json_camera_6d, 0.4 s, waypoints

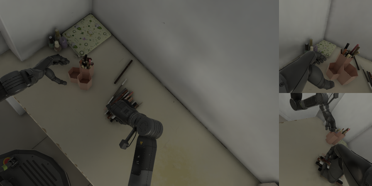R -100 90 1207, -29 19 94, -66 -75 -5, 4, tips 18 33 106, 18 60 108, 6 43 74, -10 40 66, -21 40 59. L -301 -84 1204, 63 26 73, 0 94 -33, 76, tips 15 -2 125, 21 -92 126, 4 -92 125, -12 -93 122, -27 -94 107. Camera 1956, 16 -33 -93
{"right": {"position": [-0.100, 0.090, 1.207], "rotation": [-0.693, 0.634, -0.345, -0.659, -0.750, -0.053], "gripper": 0.004, "thumb": [0.018, 0.033, 0.106], "index": [0.018, 0.060, 0.108], "middle": [0.006, 0.043, 0.074], "ring": [-0.010, 0.040, 0.066], "little": [-0.021, 0.040, 0.059]}, "left": {"position": [-0.301, -0.084, 1.204], "rotation": [0.778, -0.207, -0.593, -0.004, 0.942, -0.334], "gripper": 0.076, "thumb": [0.015, -0.002, 0.125], "index": [0.021, -0.092, 0.126], "middle": [0.004, -0.092, 0.125], "ring": [-0.012, -0.093, 0.122], "little": [-0.027, -0.094, 0.107]}}

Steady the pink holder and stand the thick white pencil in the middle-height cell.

{"right": {"position": [-0.103, 0.097, 1.227], "rotation": [-0.693, 0.633, -0.345, -0.659, -0.750, -0.053], "gripper": 0.004, "thumb": [0.018, 0.033, 0.106], "index": [0.018, 0.060, 0.108], "middle": [0.006, 0.043, 0.074], "ring": [-0.010, 0.040, 0.066], "little": [-0.021, 0.040, 0.059]}, "left": {"position": [-0.265, -0.078, 1.220], "rotation": [0.778, -0.207, -0.593, -0.003, 0.943, -0.334], "gripper": 0.075, "thumb": [0.015, -0.001, 0.125], "index": [0.021, -0.092, 0.126], "middle": [0.004, -0.092, 0.125], "ring": [-0.013, -0.093, 0.122], "little": [-0.027, -0.095, 0.108]}}
